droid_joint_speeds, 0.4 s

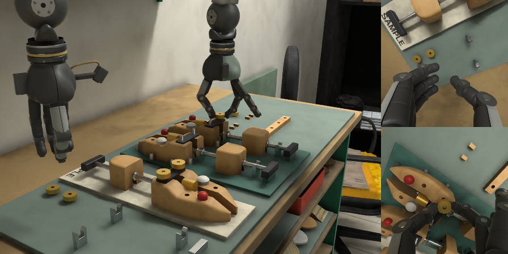R joints 99 22 -115 94 -68 6 -58, 541 -111 987, 0 1 -100, -78 -63 0, 20, tips 0 -20 145, 23 91 139, 0 18 146, -23 90 139. L joints 105 44 -118 81 -74 13 98, 597 351 1039, 0 0 -100, -88 47 0, 20, tips 0 19 145, 23 -18 147, 0 -18 147, -23 -18 147. Torso joints 850. Base. Camera 52 790 1320, 51 -79 -34, -84 -54 1

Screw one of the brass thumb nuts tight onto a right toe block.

[-0.12, 0.03, 0.14, -0.04, -0.11, -0.10, 1.91, 0.96, 0.000, 0.000, 0.000, 0.000, -0.008, 0.005, 0.000, 0.000, 0.000, 0.000, -0.013, 0.007, -0.02, 0.00, 0.00, -0.01, 0.02, -0.01, 0.00, 0.85, 0.000, 0.000, 0.000, 0.000, 0.000, 0.000, 0.000, 0.000, 0.000, 0.000, 0.000, 0.000, 0.013, 0.000, 0.000, 0.000]
